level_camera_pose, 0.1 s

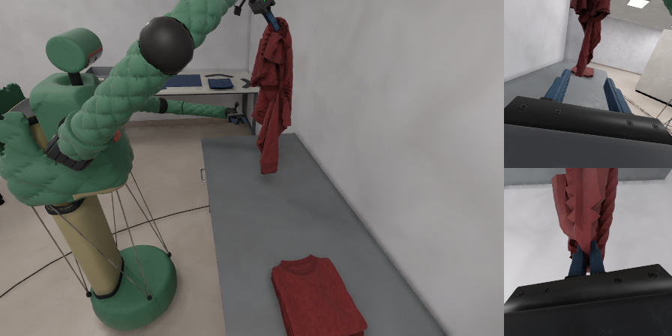R 97 126 1111, 63 77 14, -36 13 92, 8. L -34 717 1502, 35 -15 -92, -93 0 -36, 59. Base. Camera 1814, 3 58 81, 100 -5 0
R524532528563577514464513592008 L492679625535485408407500464059 B500500500

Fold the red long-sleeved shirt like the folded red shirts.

R525531528563576514464513592005
